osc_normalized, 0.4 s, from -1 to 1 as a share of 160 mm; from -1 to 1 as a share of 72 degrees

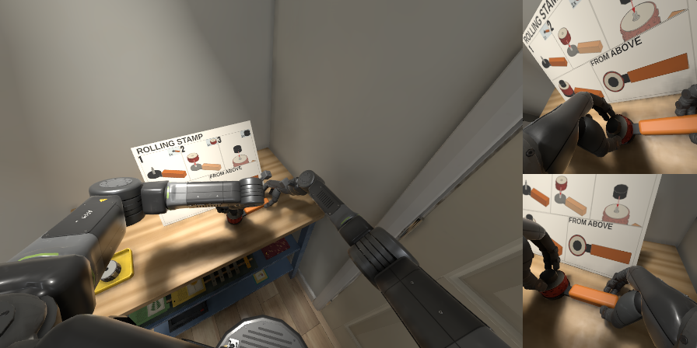R 535 110 19, -37 43 -83, 76 65 0, 23, tips 15 28 124, 24 66 125, 6 66 125, -11 43 56, -22 42 50. L 446 207 55, 0 -1 -100, -40 -92 0, 37, tips 15 -21 124, 24 -72 125, 6 -73 126, -10 -40 66, -22 -39 60. Base. Camera 72 19 660, 68 15 -71, 22 -98 0

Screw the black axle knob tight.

[-0.001, 0.003, 0.000, 0.000, 0.000, 0.000, 0.84, 0.008, 0.064, -0.032, -0.006, -0.035, -0.013, -0.001, -0.022, -0.014, 0.000, 0.000, 0.000, 0.000, 0.000, 0.000, 0.000, 0.002, 0.000, 0.000, 0.000, 0.000, 0.43, -0.001, -0.024, 0.000, 0.000, 0.026, 0.000, 0.000, 0.037, 0.000, 0.000, 0.000, 0.000, 0.000, 0.000, 0.000, 0.000, 0.000, 0.000]
